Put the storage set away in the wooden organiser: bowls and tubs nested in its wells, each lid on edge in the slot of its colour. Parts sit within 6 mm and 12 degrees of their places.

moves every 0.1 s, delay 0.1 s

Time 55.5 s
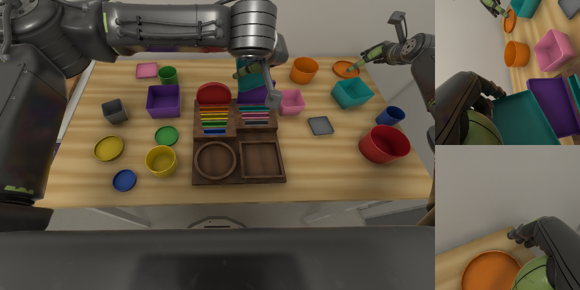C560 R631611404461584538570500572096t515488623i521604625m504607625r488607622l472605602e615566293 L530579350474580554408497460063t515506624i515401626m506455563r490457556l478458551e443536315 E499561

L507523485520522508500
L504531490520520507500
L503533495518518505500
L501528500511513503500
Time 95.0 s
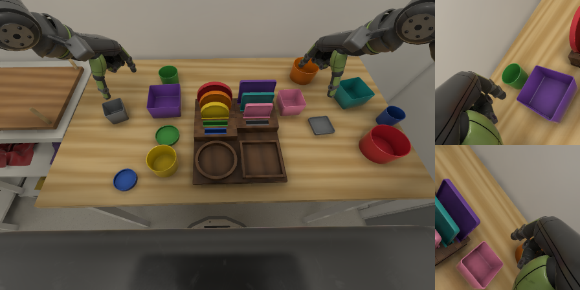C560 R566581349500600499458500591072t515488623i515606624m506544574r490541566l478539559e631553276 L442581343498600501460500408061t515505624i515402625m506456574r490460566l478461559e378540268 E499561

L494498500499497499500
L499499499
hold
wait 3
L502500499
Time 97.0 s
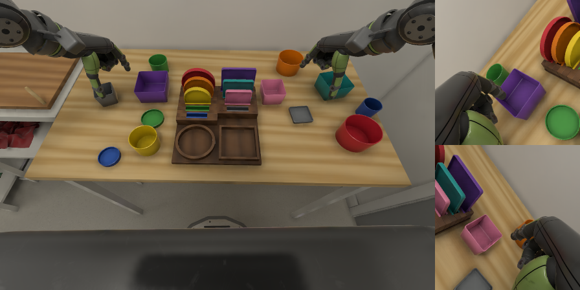C560 R567581349499600500458500591072t515488623i515606624m506544574r490541566l478539559e631553277 L440580344499600500463500407061t515505624i515402625m506456574r490460566l478461559e377541267 E499561

B489485505
hold
hold
hold
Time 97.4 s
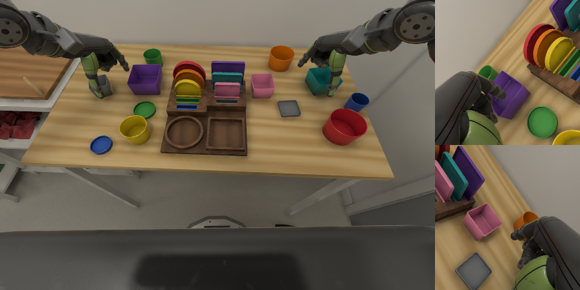C560 R565581349499600500458500591072t515488623i515606624m506544574r490541566l478539559e629553278 L438580344499600500463500407061t515505624i515402625m506456574r490460566l478461559e376541266 E499561

hold
hold
hold
hold
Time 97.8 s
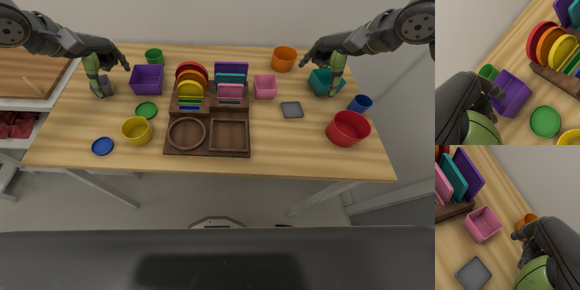C560 R566581348500600499458500591072t515488623i515606624m506544574r490541566l478539559e632553276 L440581343500600500463499407061t515505624i515402625m506456574r490460566l478461559e378541265 E499561

hold
hold
hold
Rt500510502i499488502 L501504501499501497500
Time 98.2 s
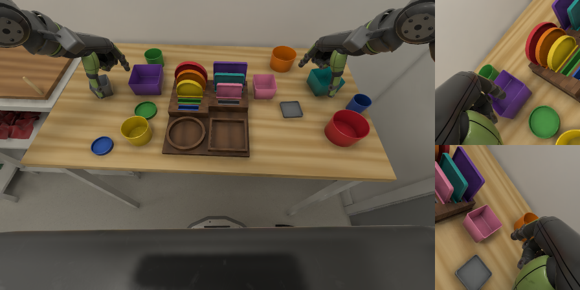C560 R566581349500600499458500591072t515488623i515606624m506544574r490541566l478539559e631553276 L439581344500600500463500407061t515505624i515402625m506456574r490460566l478461559e378541266 E499561

L502512504497501493500
Rt500509501i500492501 L502525509494502487500
Rt500503500 L503535514492504481500
Rt500508501i501493501m500500499r500500498l501500499 L503540516491504478500
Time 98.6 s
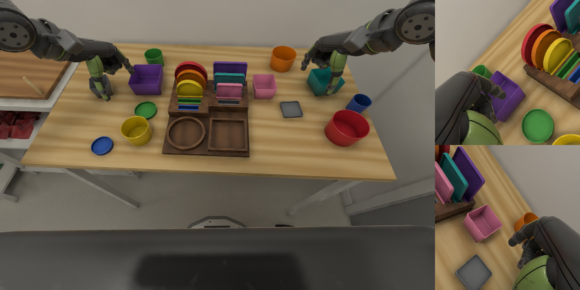C560 R566581349500600499458500591057t515497625i515595626m506544574r490541566l478539559e631553276 L441587346510599495461499408061t515505624i515402625m506456574r490460566l478461559e378543266 E499561

Rt500503500i500497500m501500500r500499500l501500500 L504539515492503479500
Rt500508501i500492501m500500498r500500498l500500499 L503529511494502485500
Rt500497499i500504499m500500501r500500501l500500501 L502518507496502490500
L502506502499501495500
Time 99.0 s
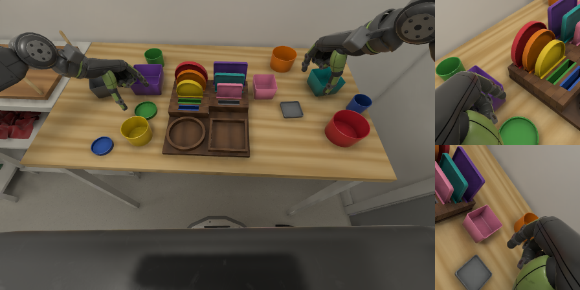C560 R566581349500600499458500591049t515503625i515590626m507544573r490540566l479539559e631553276 L443603351537591481457499410061t515505624i515402625m506456574r490460566l478461559e380551271 E499561

L501501499
hold
hold
hold
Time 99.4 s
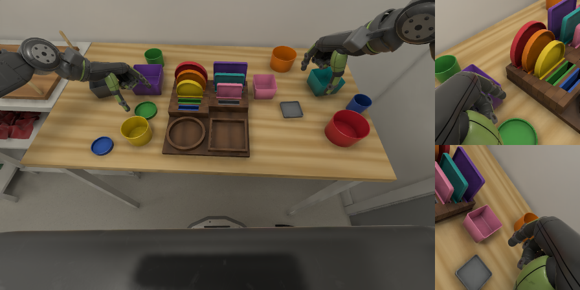C560 R566581349500600499458500591055t515499624i515594625m506544574r490541566l479539560e631553276 L444605352541589480456500410061t515505624i515402625m506456574r490460566l478461559e381553272 E499561

hold
R501499499
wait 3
L500503499
L500509500
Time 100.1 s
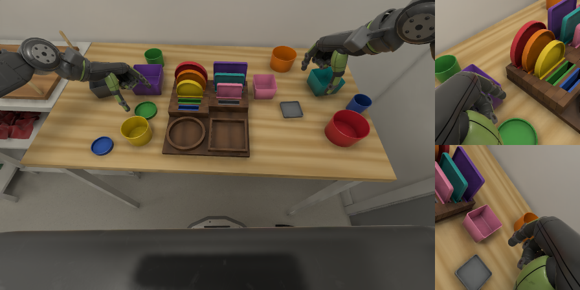C560 R567581349500600499458500591055t515499624i515594625m506544574r490541566l479539560e631553276 L444605352541589480456500410061t515505624i515402625m506456574r490460566l478461559e381553272 E499561

L500518500
L499523501
L499525501e504508505
L500522500e504505506
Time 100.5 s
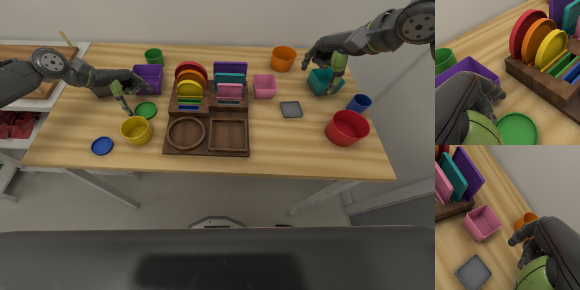C560 R567581349500600499458500591055t515499624i515594625m506544574r490541566l479539560e631553276 L443612352541589480456500410061t515505624i515402625m506456574r490460566l478461559e382556273 E499561

L500517499e503505504
L500511499t500494500i500506500
L499505499t500488500i500512500
L499502499i500511500
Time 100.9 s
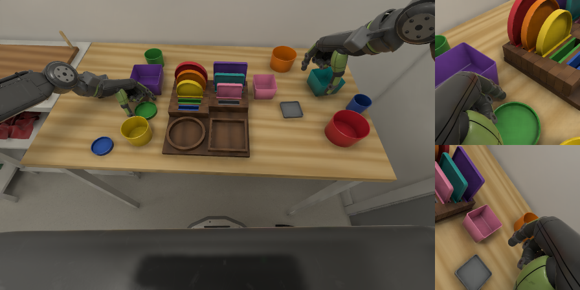C560 R567581349500600499458500591055t515499624i515594625m506544574r490541566l479539560e631553276 L443620353541589480456500410059t515504625i515403626m506456574r490460566l478461559e383558274 E499561

Lt500490500i500510500
Lt499498500i500501500
Lt499494501i500506501m500500498r500500498l501500498
Lt500489500i501510500m500500497r500500497
R500500499 L501498499i501511500m500500497l501499497
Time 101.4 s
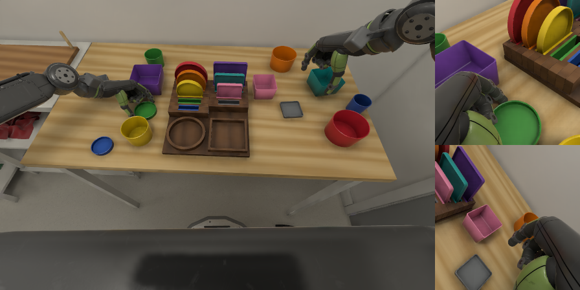C560 R567581349500600499458500591055t515499624i515594625m506544574r490541566l479539560e631553276 L443621353541589480456500410047t516496625i515412626m506456573r490460565l479461558e383558274 E499561

R501504500500502503500 L501492499501501501500t500487500i501511500m500500497r500500497
R502510502499504506500 L503483499502502502500t500487500i501512500m500500497r500500497l501500497
R503520505497507512500 L509471497505506507500m500500497r500500497l500500498
R504530507496510517500 L515463496509511512500m500500497r500500497l500500498
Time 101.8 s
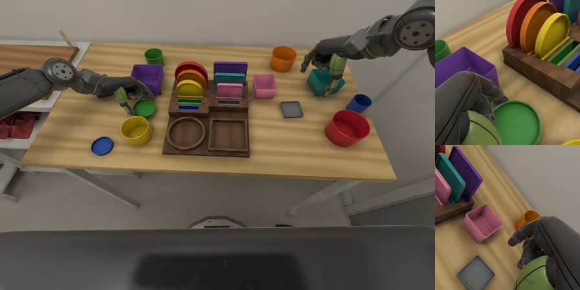C560 R567584349493600498461499592055t515499624i515594625m506544574r490541566l479539560e632553275 L444616353538590481454501411046t515495625i515412626m506456569r490460562l479461555e383557274 E499561

R506538509496512521500 L520464495512514516500m500500497r500500497l500500498
R506541510496513523500 L524471494514516518500
R505540509495513522500 L525477494517516518500i500512500m500500497r500499498l500499498
R504535508496512519500 L525481494519516516500
